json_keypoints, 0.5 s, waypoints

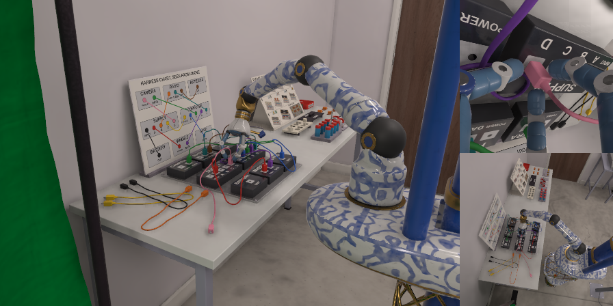R 604 -134 865, -2 51 -86, 0 86 51, 27, tips 0 -22 146, 18 11 146, -18 11 146. Base. Camera -91 1018 1375, 49 -80 -34, -85 -52 0
{"arm": {"points": [605.4, -195.0, 968.5, 603.5, -153.7, 853.4, 603.6, -113.5, 877.3], "thumb": [0.0, -22.0, 146.4], "index": [18.1, 10.7, 146.1], "middle": [-18.4, 10.6, 146.0]}, "base": [0.0, 0.0, 0.000]}

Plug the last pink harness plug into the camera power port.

{"arm": {"points": [603.7, -140.4, 1113.3, 603.5, -159.2, 992.1, 603.7, -108.1, 995.0], "thumb": [0.0, -24.8, 146.5], "index": [21.0, 12.1, 146.7], "middle": [-20.9, 12.5, 147.0]}}
